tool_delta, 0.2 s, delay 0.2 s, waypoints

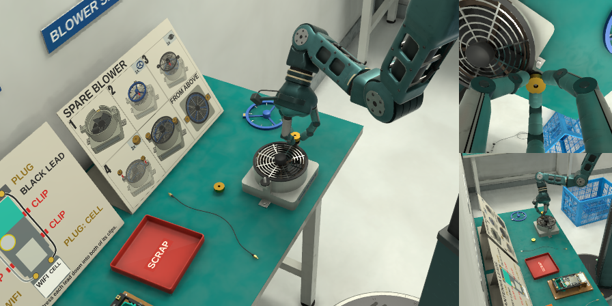R 93 984 1045, 0 100 0, 51 0 86, 20, tips 0 -18 152, 16 9 153, -16 9 152. Camera 1076, -5 70 71, 100 7 0

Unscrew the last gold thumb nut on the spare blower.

R500500500500500499502t500499500i501501500m499501500
